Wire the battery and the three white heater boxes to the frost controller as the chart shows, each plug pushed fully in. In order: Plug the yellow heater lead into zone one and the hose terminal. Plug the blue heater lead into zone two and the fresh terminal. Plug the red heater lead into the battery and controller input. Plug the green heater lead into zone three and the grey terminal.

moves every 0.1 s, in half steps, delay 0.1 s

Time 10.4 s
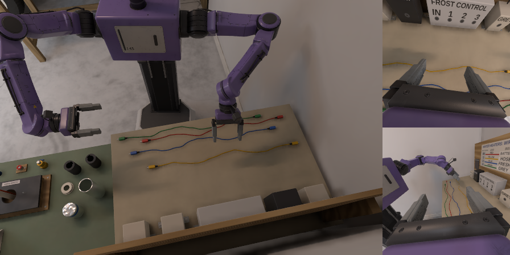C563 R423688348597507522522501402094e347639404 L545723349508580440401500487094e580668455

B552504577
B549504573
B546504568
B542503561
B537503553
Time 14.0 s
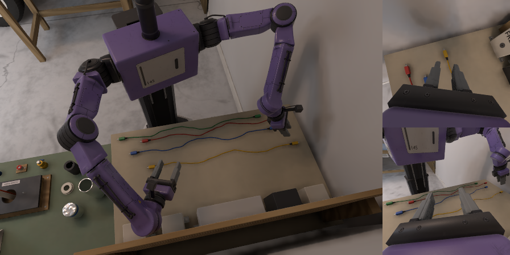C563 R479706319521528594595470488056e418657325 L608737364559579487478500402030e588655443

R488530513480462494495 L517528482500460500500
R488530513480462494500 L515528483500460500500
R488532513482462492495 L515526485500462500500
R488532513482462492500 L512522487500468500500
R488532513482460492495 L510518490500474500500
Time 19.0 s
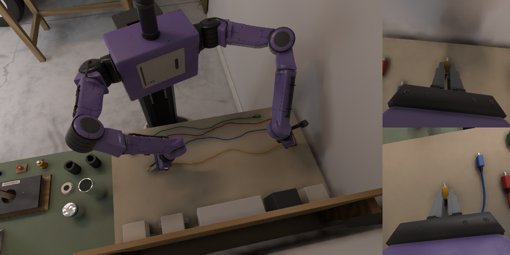C563 R453755328448584483468499595013e416656326 L618750358560580500502498400013e586660430

R489458470500456502500 L430450460498540502500
R489464466500456502500 L420470451497542503500
R488468462500456502500 L413486447497542503500
R486472464500458502500 L407496446497542503500
R486476462500458502500e441504502 L405498447497542503500
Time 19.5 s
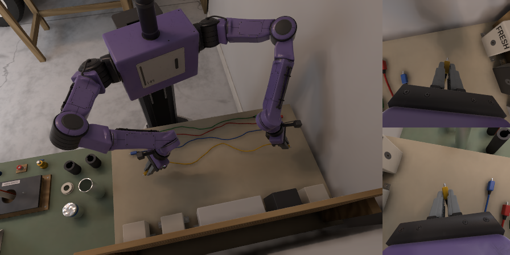C563 R451746320456583467437498578013e406652326 L600741347555581479469496405013e586656430

R485482460502456502500 L405500447497542503500
R485486458502456502500 L406500444497542505500
R485490458500456502500 L404500445497542505500
R483494457500458502500 L406502444497542505500
R483496457500458502500 L405502447495542503500
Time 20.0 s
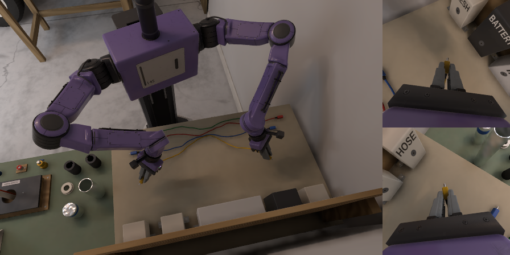C563 R447742311469583455414495551013e391655328 L578741335543581461440493421013e583656423

R482496455500458502500e422530517 L405500447495542503500
R482498455500456500500 L405500447497542503500
R482498455500456500500 L404500445497542505500
R484500454500456500500 L404500445497542505500
R486502454500456502500 L408500444495542505500
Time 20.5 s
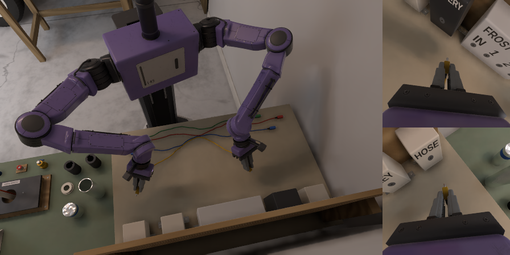C563 R443742300485584447402494518013e374662333 L556741322525581447417490445013e579658414

R488506453500458502500 L420506441497540503500
R492510451500460502500 L434514438497538503500
R498522441500468500500 L459526433497532503500
R502534434500474500500 L484538432497526503500
R508536439500482500500 L502538440497518503500
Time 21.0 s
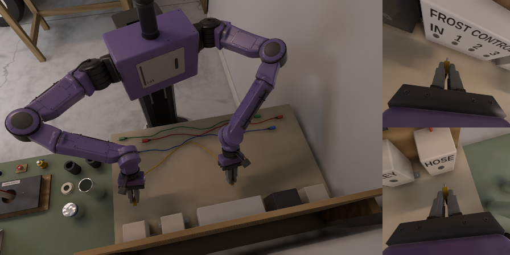C563 R441745288500584446401493488013e367666336 L540744307506580440405487473013e573663404

R509530453500486500500 L509530455498512502500
R507518476 L509516476498506500500
R502506491 L504506491
Re498508500
hold
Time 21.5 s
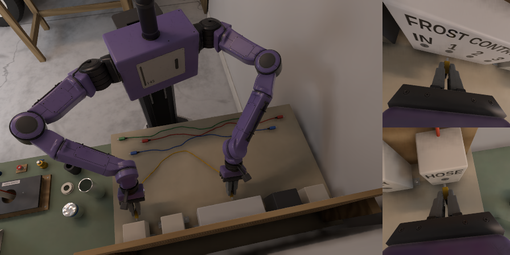C563 R443750280505584446402493480013e369667335 L541749300501579439403486480013e571667401

hold
hold
hold
hold
L502498498
